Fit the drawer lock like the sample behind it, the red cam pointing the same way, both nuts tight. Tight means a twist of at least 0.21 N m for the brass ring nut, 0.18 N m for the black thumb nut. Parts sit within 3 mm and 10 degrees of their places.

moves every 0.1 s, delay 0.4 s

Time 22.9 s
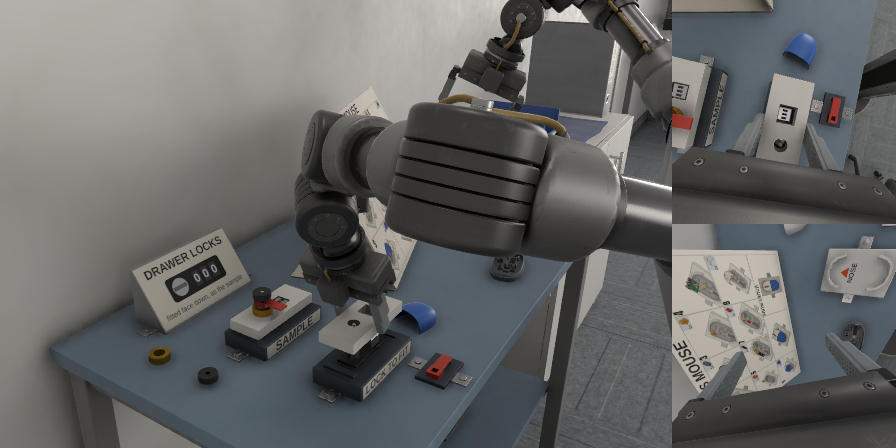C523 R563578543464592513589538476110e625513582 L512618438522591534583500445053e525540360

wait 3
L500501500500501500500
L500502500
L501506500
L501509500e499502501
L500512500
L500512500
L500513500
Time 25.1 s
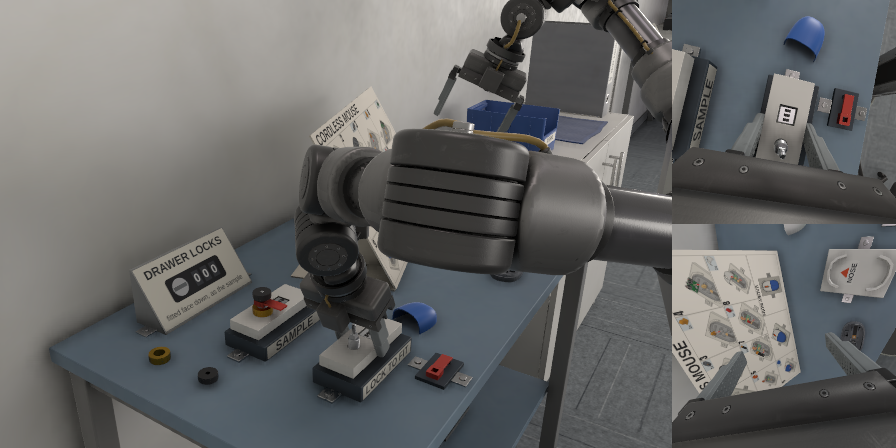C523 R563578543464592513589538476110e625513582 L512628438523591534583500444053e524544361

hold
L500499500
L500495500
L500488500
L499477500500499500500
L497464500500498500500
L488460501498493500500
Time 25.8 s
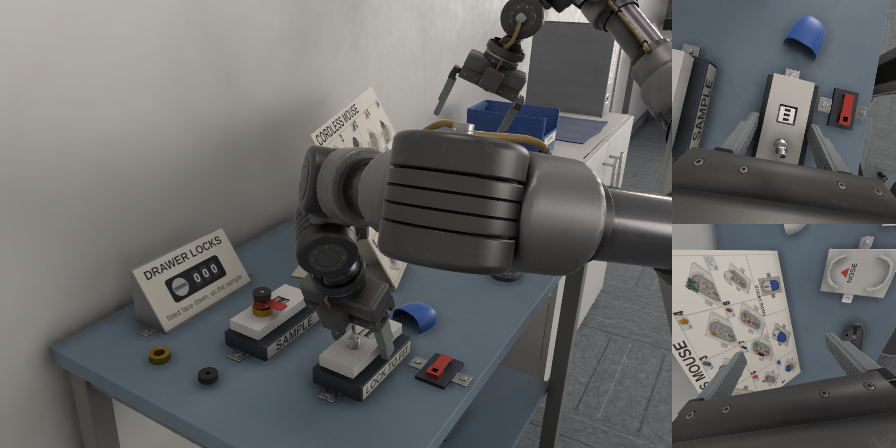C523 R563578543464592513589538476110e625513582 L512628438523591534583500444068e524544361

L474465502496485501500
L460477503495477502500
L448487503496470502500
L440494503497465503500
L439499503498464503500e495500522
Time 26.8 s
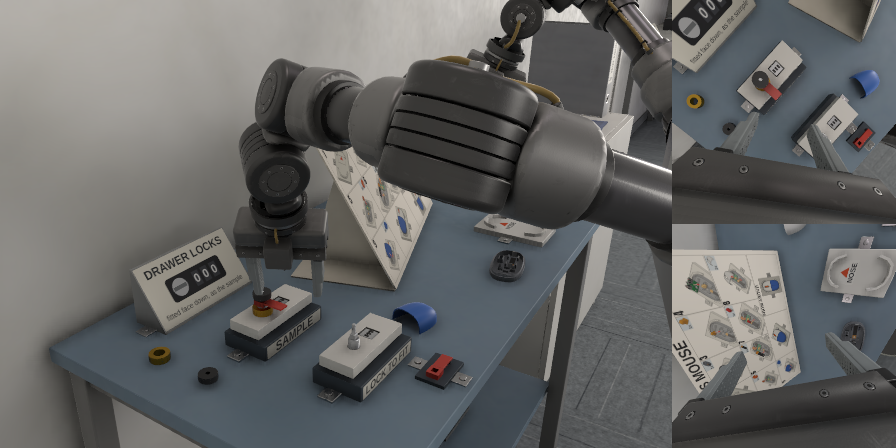C523 R563578543464592513589538476110e625513582 L480607440497594533600501505068e524534372

L449525503507471504500
L458535502506477504500
L469543501505483503500
L481540501504489502500
L490528500
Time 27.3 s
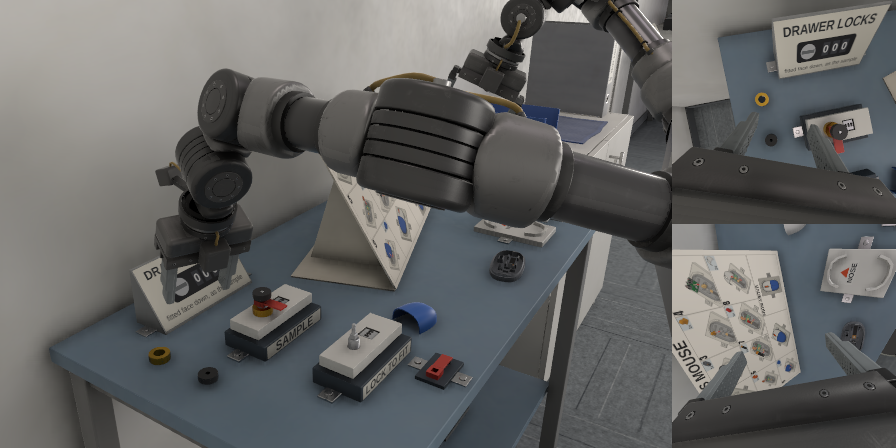C523 R563578543464592513589538476110e625513582 L449610441472591532578502562068e520544386

L497515500501498501500
L500509500500499501500
L500505500
hold
hold
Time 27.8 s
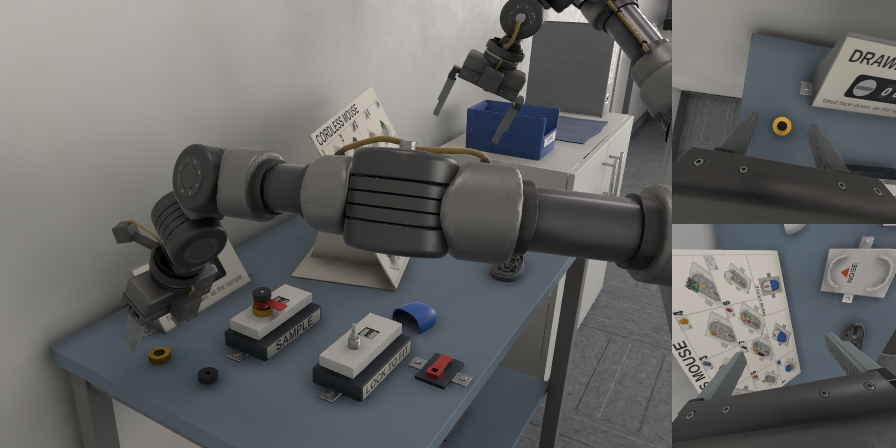C523 R563578543464592513589538476110e625513582 L438627442463588530563499578068e518556390

L500501500
hold
hold
hold
L500502500500500500480
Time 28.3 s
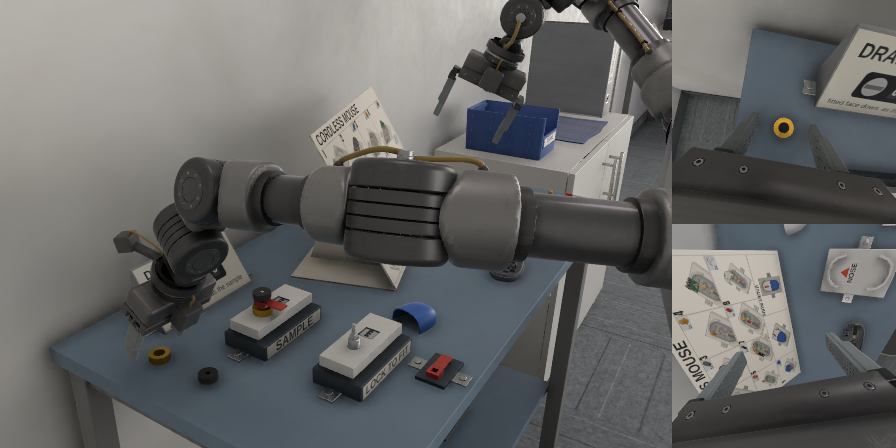C523 R563578543464592513589538476110e625513582 L438629442462588530562500579068e517558390

L501505501
L501509501
L501511501
L501510500
L500506500
L500503500
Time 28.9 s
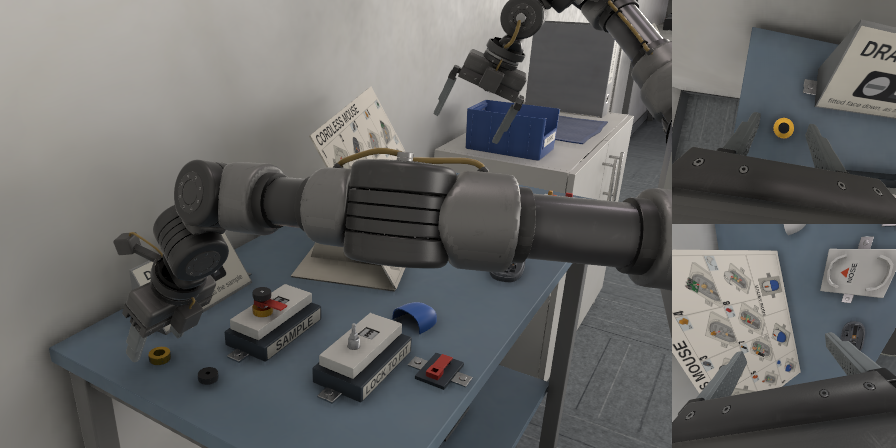C523 R563578543464592513589538476110e625513582 L438630442462587530562500578057e517559390

hold
hold
hold
L500500500500500500460
L500500500500500500460
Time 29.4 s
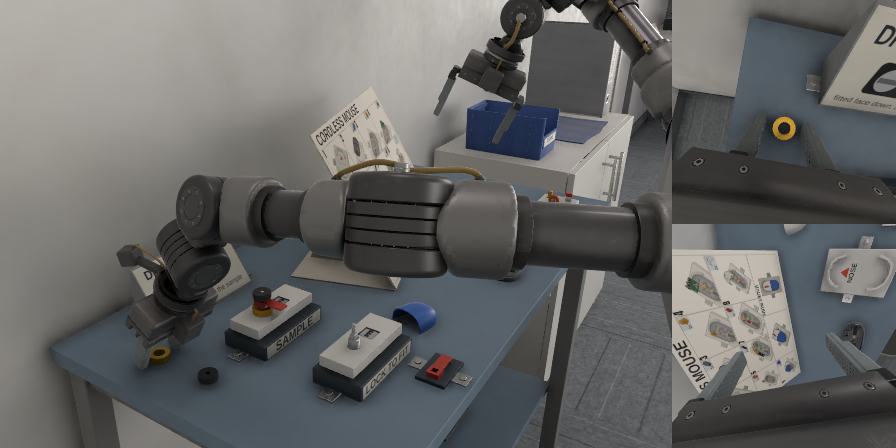C523 R563578543464592513589538476110e625513582 L438635443462588530562500578048e517561390

L500500500500500500460
L500500500500500500462
hold
hold
L500496500
L500489500
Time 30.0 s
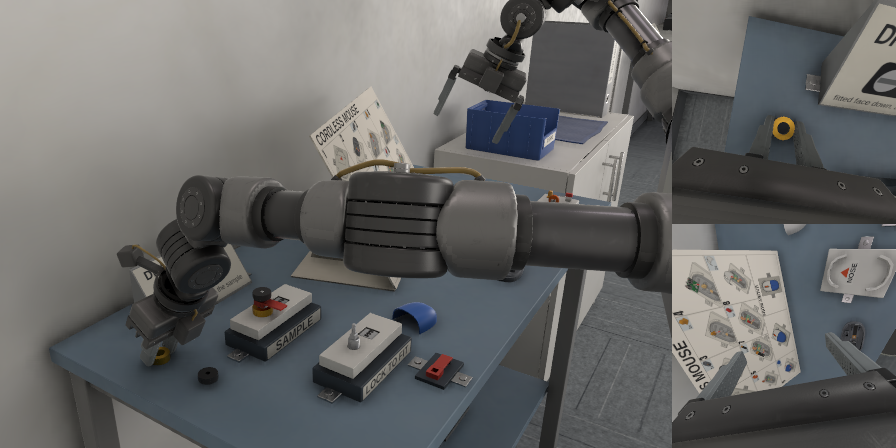C523 R563578543464592513589538476110e625513582 L438635443462588530562500579027e517561391

L502478500500499500500
L506466499500498500500
L512459498500495500500
L520456497500491500500
L529461496500488500500
L536467495500485500500
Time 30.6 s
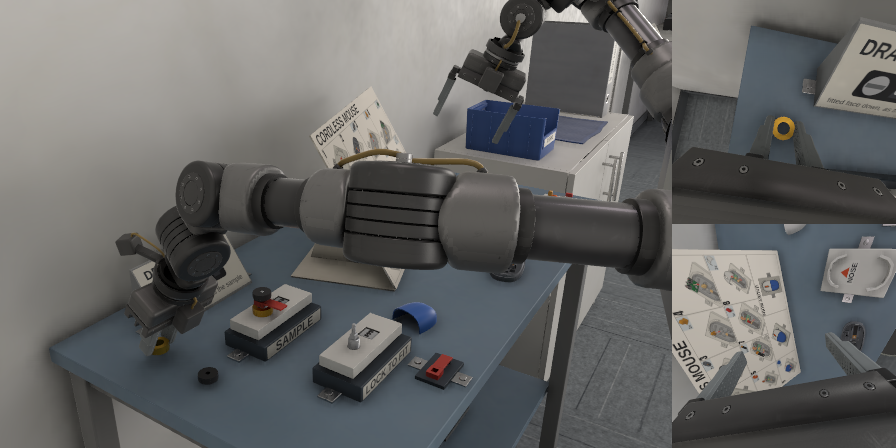C523 R563578543464592513589538476110e625513582 L439627443462587530561500579027e518556389

L543477494500481499500
L547486493500479499500e506482487
L550494493500478499500e507479495
L551498493499478499500e509472504
L553500493499477499500e511466513
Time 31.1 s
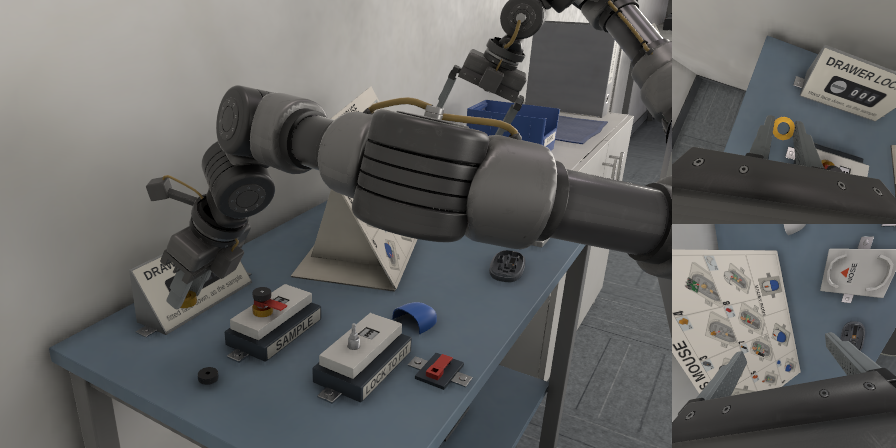C523 R563578543464592513589538476110e625513582 L454608440455587520540500592027e521543377

L553500493500477499500e514461521
L553502493500477499500e517459527
L554504492499477499500e519460534
L551508492499478499500e517469536
L544512494499481499500e515478535
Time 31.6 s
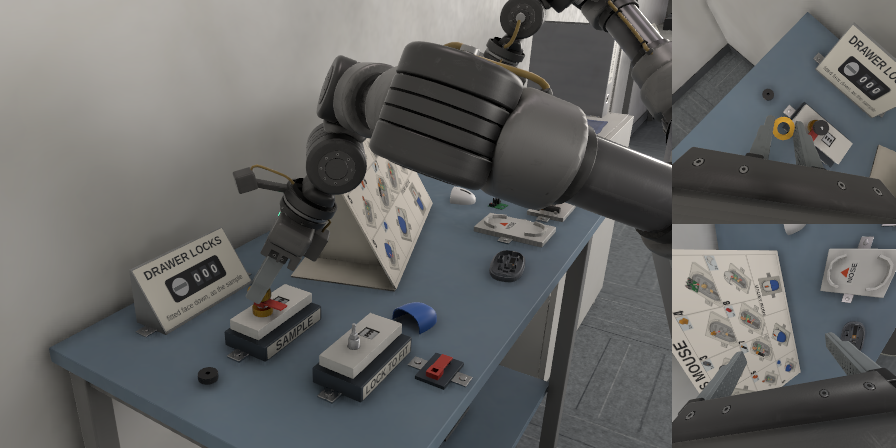C523 R563578543464592513589538476110e625513582 L481606437451587502502499600027e526528379

L532513495500486499500e512486529
L519511497500491499500
L510508498
L505505499500498499500
L502503500
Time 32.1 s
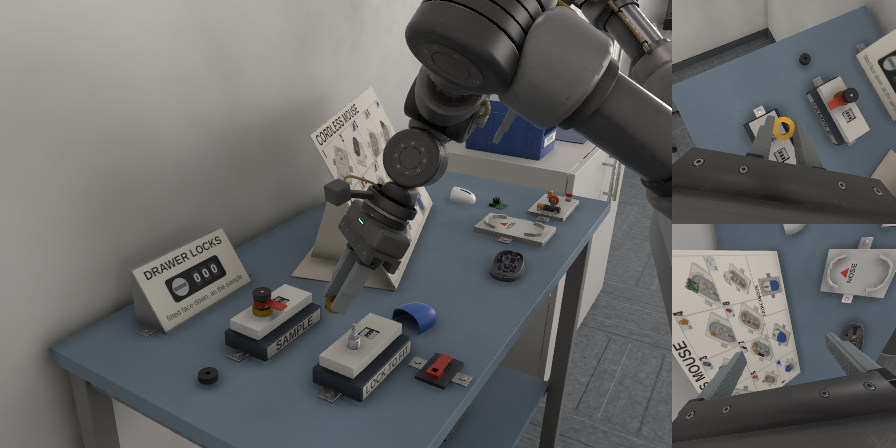C523 R563578543464592513589538476110e625513582 L503610433453587485470500595027e533515393

hold
hold
L501500500
hold
hold
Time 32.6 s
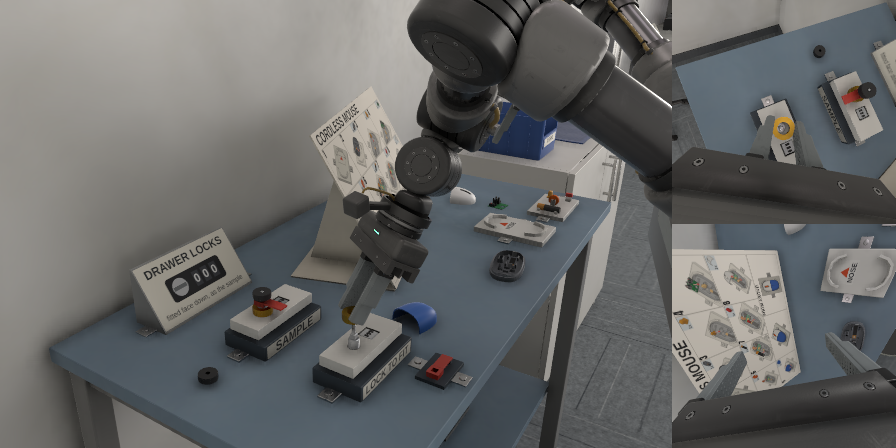C523 R563578543464592513589538476110e625513582 L507613433455588483464500593027e534514398

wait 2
L500501499
L500502499
L500505499
L500507500
L500509500
L500511500
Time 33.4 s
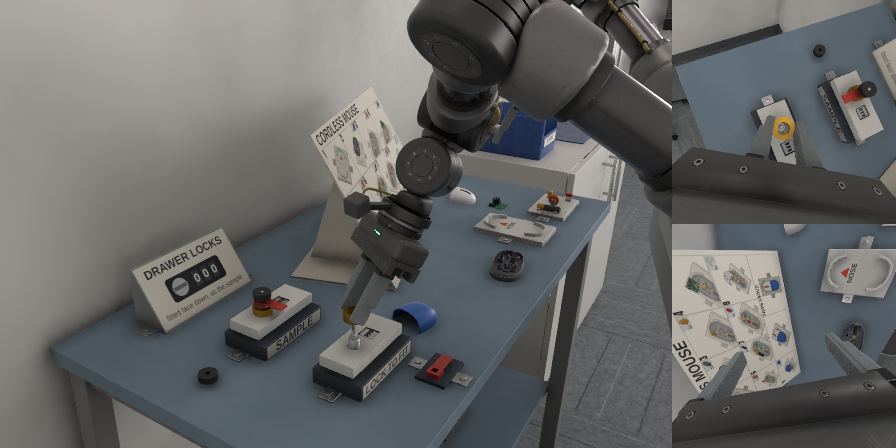C523 R563578543464592513589538476110e625513582 L507613433455588483464500593027e534514398

L500512500
L501512500
L500511500
L500510500
L500507500
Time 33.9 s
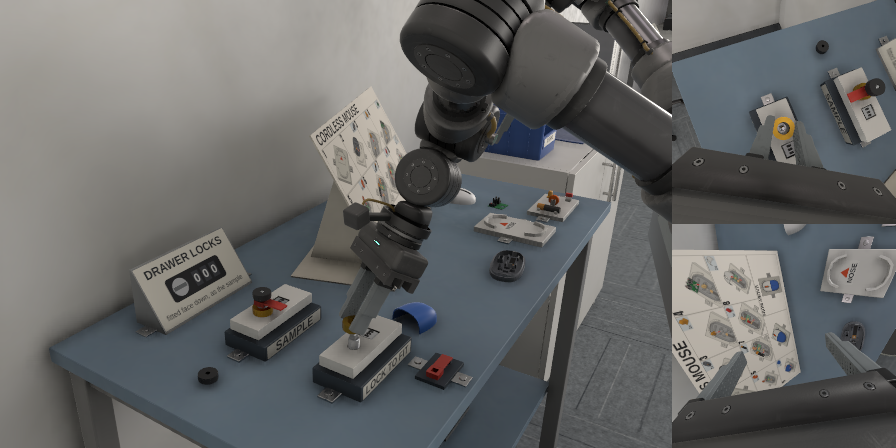C523 R563578543464592513589538476110e625513582 L507618432455588483464500593027e532518399

L501505500
hold
hold
hold
L500502500500500500514
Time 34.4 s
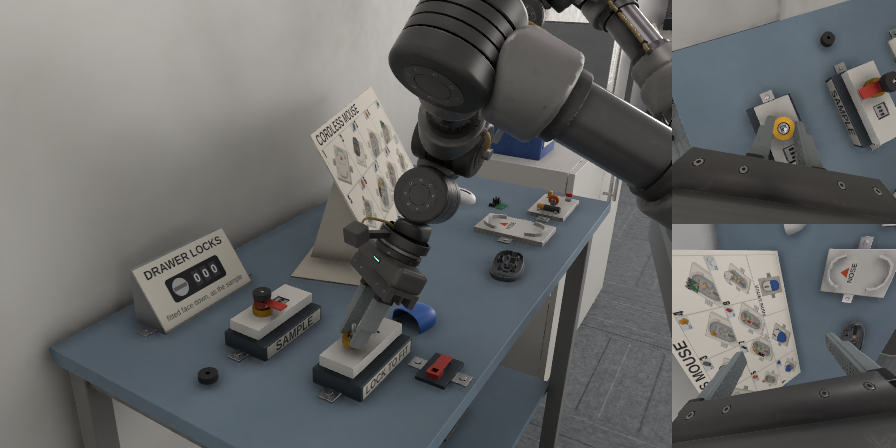C523 R563578543464592513589538476110e625513582 L507622433455588483464500593027e530521401

L500502500500498499500
L500501499501491498500
L501500499503481496500
L502500499505469494500e499503504
L502500499507458492500
L501500500508452492500
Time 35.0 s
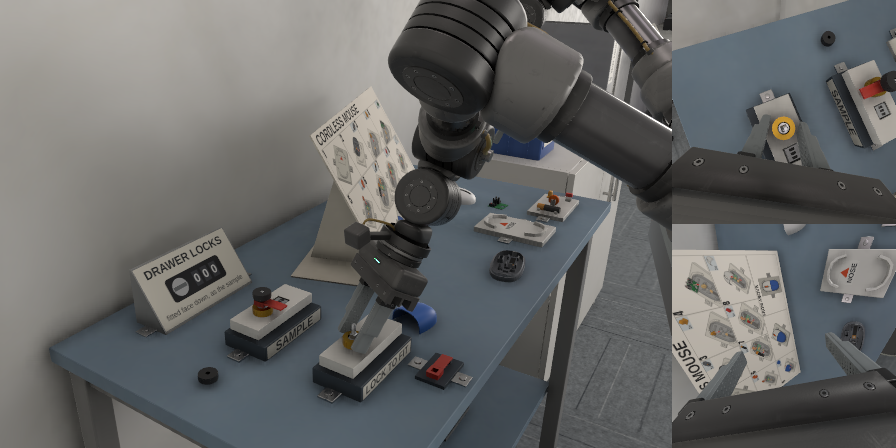C523 R563578543464592513589538476110e625513582 L507623432456588482462500592041e530522401

L501500500509450494500e494509493
L502500500511449496500e497503488
L502500500512449498500
L501500500512449500500
L500502501512449502500e492513466
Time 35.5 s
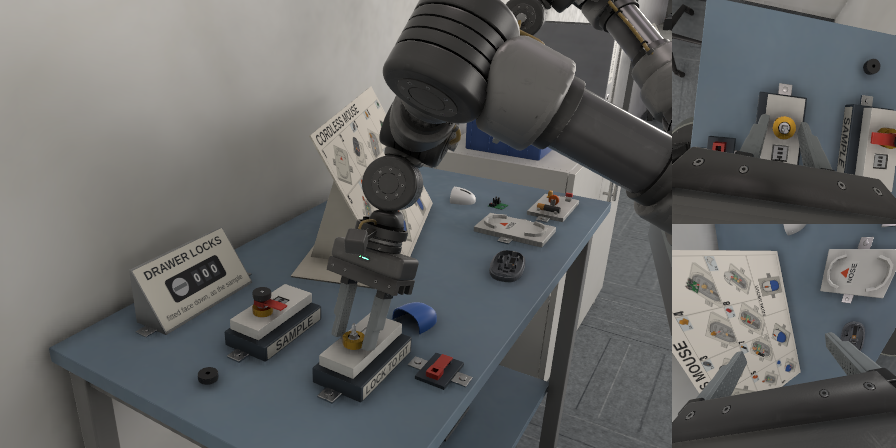C523 R563578543464592513589538476110e625513582 L508623432483594471412499548041e528525401

L500502500511449504500
L501502501510449506500
L500501501508458506500
L500501500505469505500
L500501500503483502500e500501492
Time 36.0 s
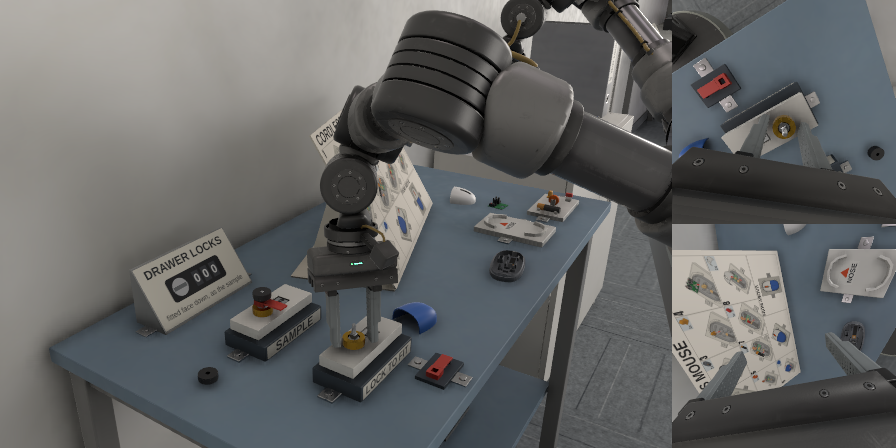C523 R563578543464592513589538476110e625513582 L508623433505599488409499458041e524530386

hold
L500500501500499500500
hold
hold
L500499499500506500460
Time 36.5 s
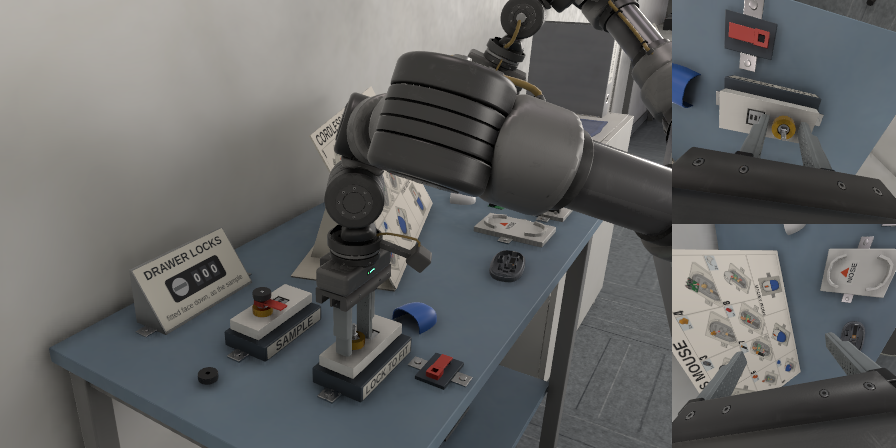C523 R563578543464592513589538476110e625513582 L508624433500600500446500416041e524534377

L500499499500515500500
L500500500500532500500
L500500500500548500500
L500500500500556500500e503492502
L500500500500558500500
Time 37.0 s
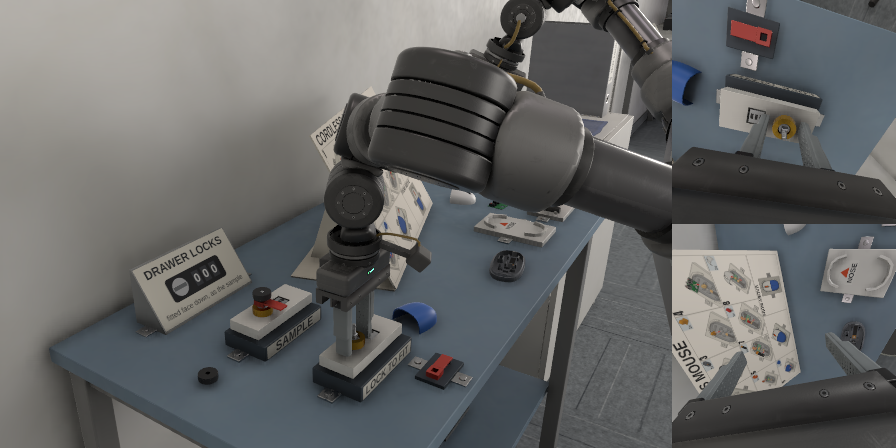C523 R563578543464592513589538476110e625513582 L508624433500600500442500419040e524533377

L500500500500558500500e504490504
L500500500500558500500
L501500500500558500500
L501500500500558500500e501498499
L501500500500558500500
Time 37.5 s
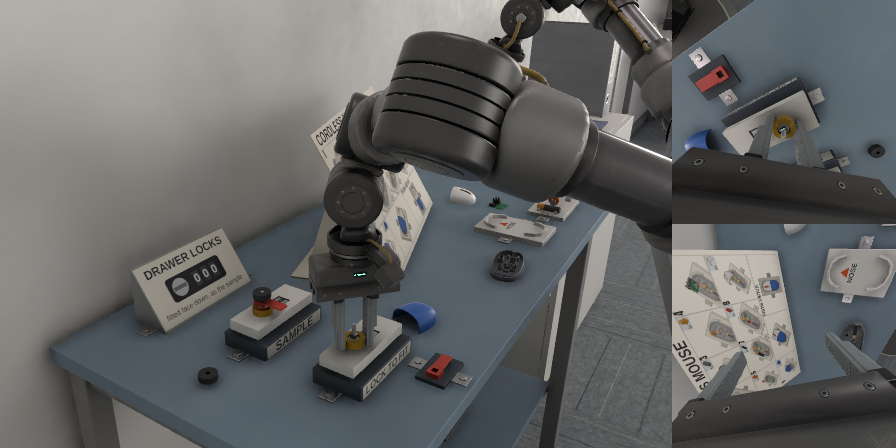C523 R563578543464592513589538476110e625513582 L508624433500600500401500484028e525531378

L501500500500558500500
L501500500500558500500e500501499
L501500500500557500500
L501500500500558500500
L501500500500558500500e499502499
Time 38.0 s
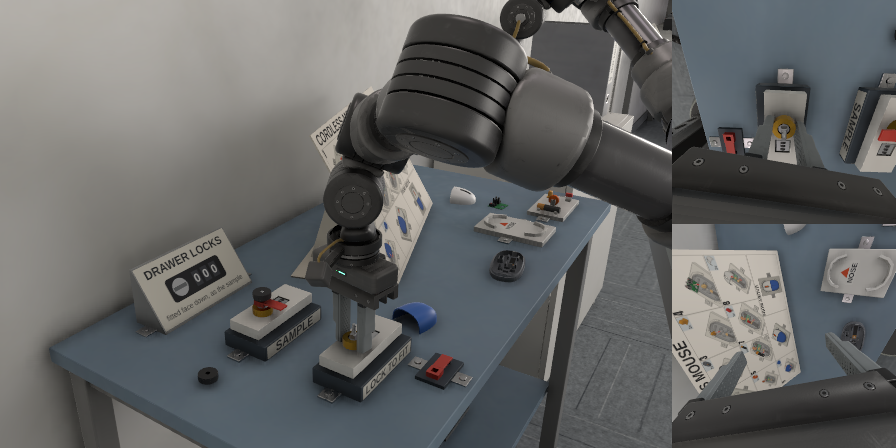C523 R563578543464592513589538476110e625513582 L508624433500600500446500584028e526527380

L501500500500558500500
L501500499500559500500
L501500499500558500500e501497500
L501500499500558500500e498504498
L501500499500558500500
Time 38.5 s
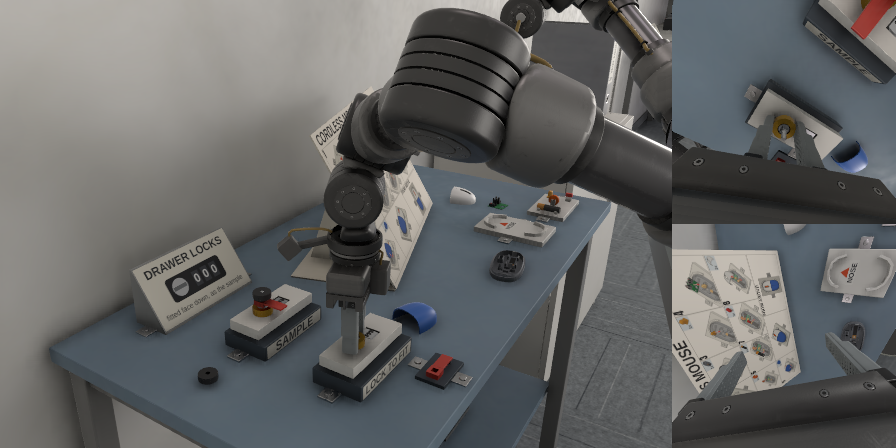C523 R563578543464592513589538476110e625513582 L508624433500600500545500589028e526528380

L501499499500558500500
L501499499500558500500e499503499
L501499499500559500500
L500499499500558500500
L500499499500558500500
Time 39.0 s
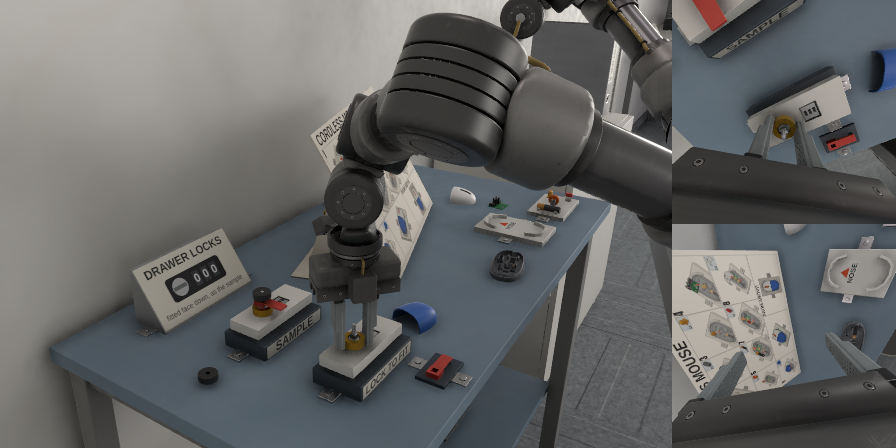C523 R563578543464592513589538476110e625513582 L508624433500600500600500506028e526527380

L500499499500558500500
L500499499500554500500
L500499499500535500500e504492505
hold
L500499499500502500500
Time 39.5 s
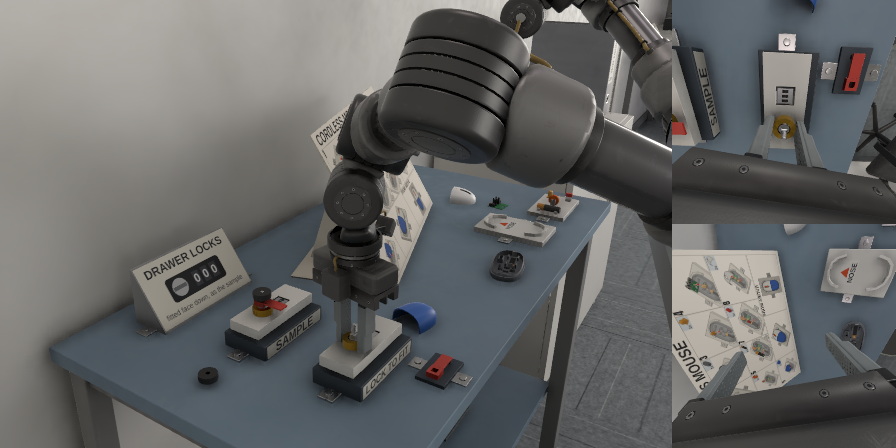C523 R563578543464592513589538476110e625513582 L508624433500600500555500416028e527526380

hold
L500499499500499500510
L500499499500494500500
L500499499500486500500
L500499500500468500500
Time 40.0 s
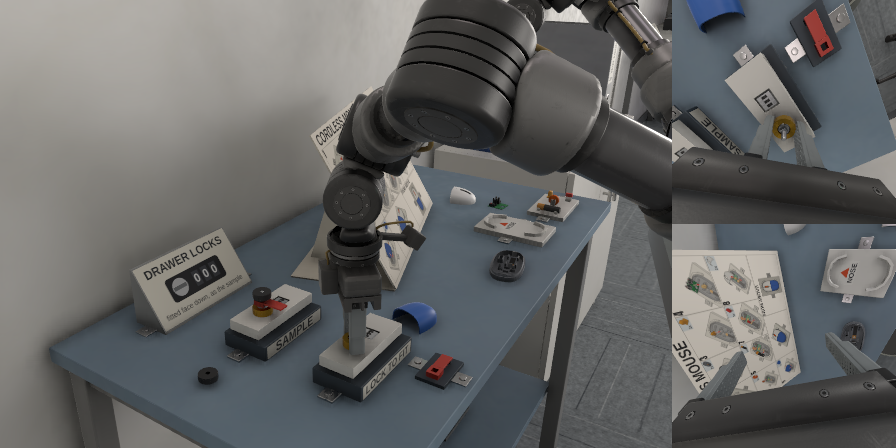C523 R563578543464592513589538476110e625513582 L508624433500600500516500401028e528524381

L500500501500452500500
L500500500500443500500
L500500500500442500500
L500500500500442500500e497506498
L500500500500442500500
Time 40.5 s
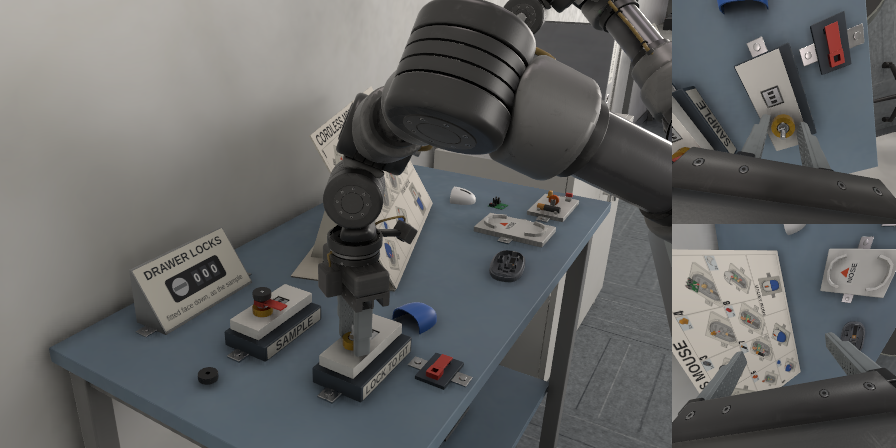C523 R563578543464592513589538476110e625513582 L508624433500600500547500412038e527525380

L500500500500443500500
L500500500500442500500
L500500500500442500500
L500500500500442500500e498506499
L501500500500441500500
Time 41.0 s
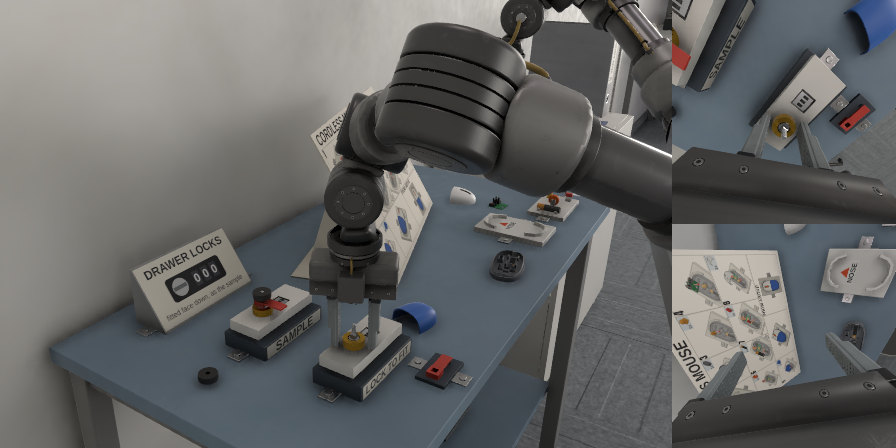C523 R563578543464592513589538476110e625513582 L508624433500600500600500506038e525531378

L501500500500442500500
L500500500500443500500e499503500
L499500500500442500500e501496502
L500500500500442500500
L501500500500441500500e499503500
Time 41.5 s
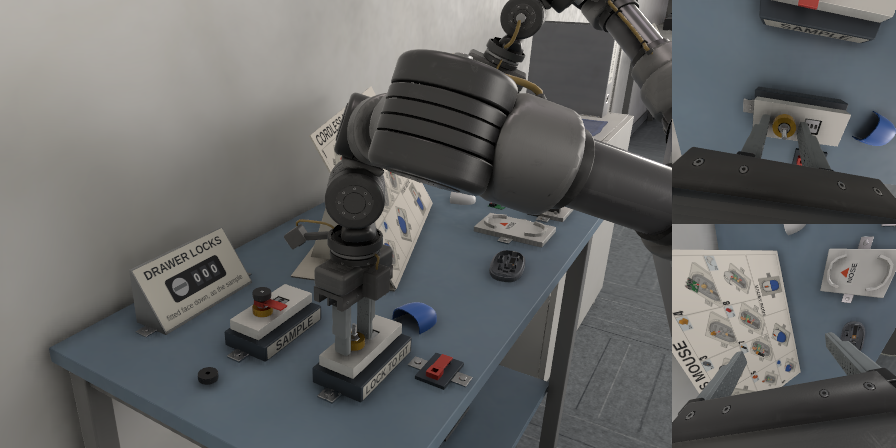C523 R563578543464592513589538476110e625513582 L508624433500600500545500590038e523535377

L500500500500442500500e501497501
L500499500500442500500
L500499500500441500500e500501500
L501501500500442499500e499503499
L500500500500443500500e501496501
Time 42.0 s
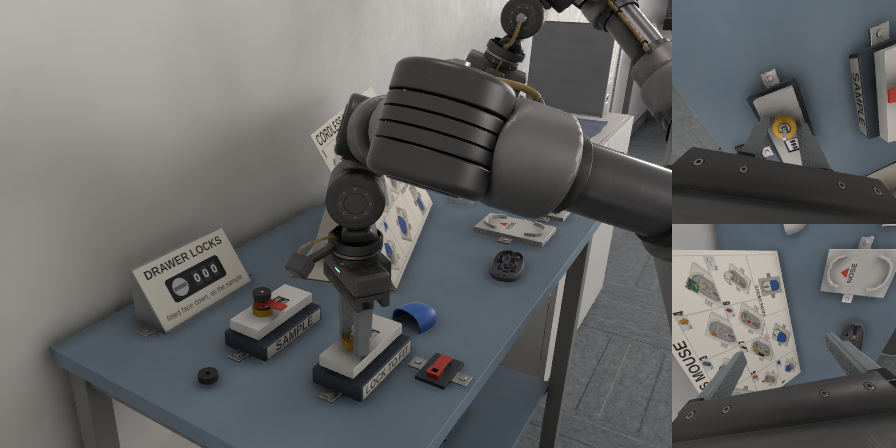C523 R563578543464592513589538476110e625513582 L508624433500600500445500584038e523534377

L500500500500441500500
L500500500500442500500e499503499
L500500500500441500500e500500500
L500500500500442500500e502495501
L501499500500445500500
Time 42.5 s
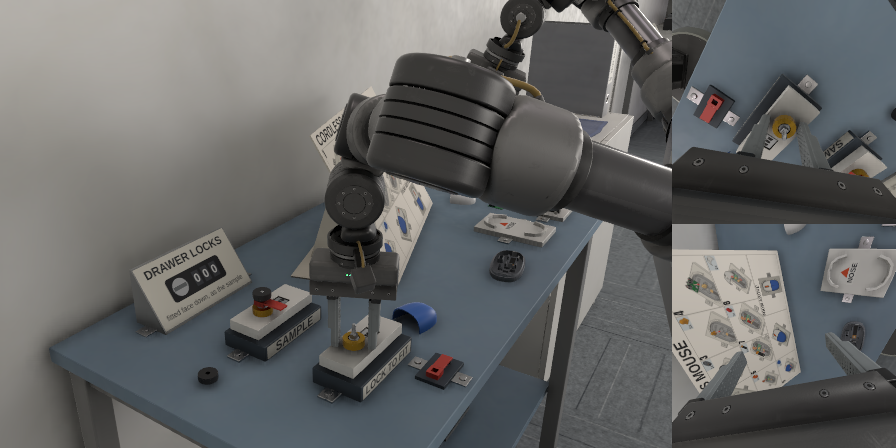C523 R563578543464592513589538476110e625513582 L508624433500600500400500505038e523534377

L500499500500465500500
hold
hold
hold
L501500500500506500461
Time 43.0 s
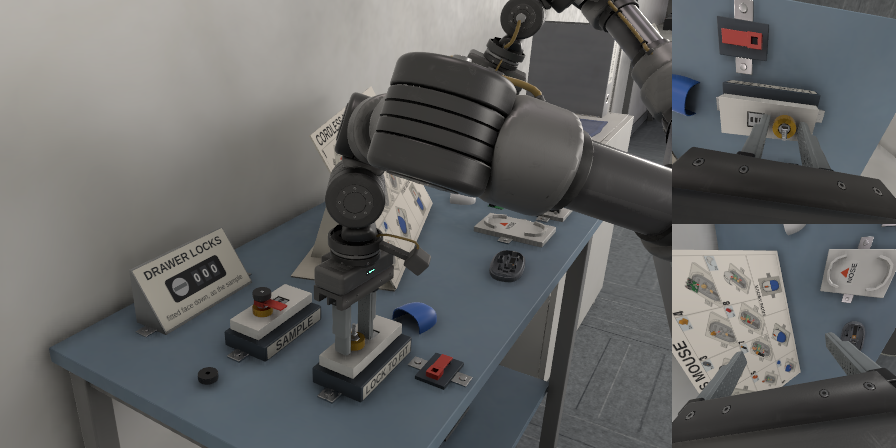C523 R563578543464592513589538476110e625513582 L508624433500600500445500417038e523535377

L501500500500514500500
L500500500500532500500
L500500500500548500500e503492502
L500500500500556500500
L500500500500558500500
